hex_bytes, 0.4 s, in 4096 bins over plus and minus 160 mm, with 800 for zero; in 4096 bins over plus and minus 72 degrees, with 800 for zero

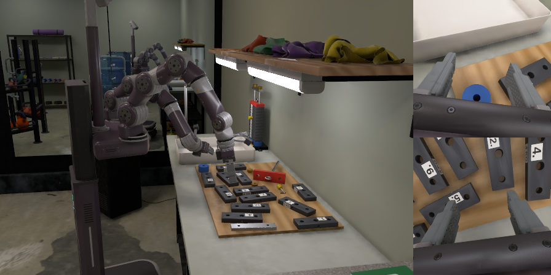R 103 520 1349, 20 98 0, -1 1 -100, 70. L -10 547 1761, 31 48 82, 93 1 -36, 74. Base. Camera 662, 0 26 97, 100 0 0

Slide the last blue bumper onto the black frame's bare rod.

80080080080080080041664E8348958017F980036E800800800
